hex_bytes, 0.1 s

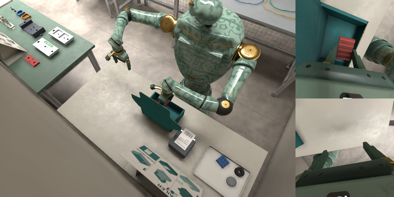R -246 938 805, 0 100 0, -81 0 59, 110. L 27 986 533, -12 99 8, 54 0 84, 45. Base. Camera 1919, -7 87 49, 100 8 0

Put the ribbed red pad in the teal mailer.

8008008008008008000008657F28F47EE7FA853B58800800800
